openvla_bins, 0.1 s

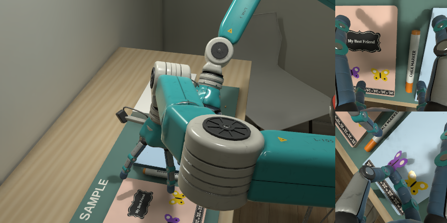R 69 62 884, -27 96 -2, 19 7 98, 0, tips 0 -4 122, 85 0 117, 0 4 122, -85 0 118. L -31 124 801, -17 87 47, -51 -48 71, 126, tips 0 73 123, 73 0 123, 0 -73 123, -72 0 123. Camera 625, 0 -82 -57

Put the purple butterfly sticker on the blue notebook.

129 133 124 128 128 128 0 128 128 128 128 128 128 128 128 128 128 128 128 128 128 128 128 128 128 255 128 128 128 128 128 128 128 128 128 128 128 128
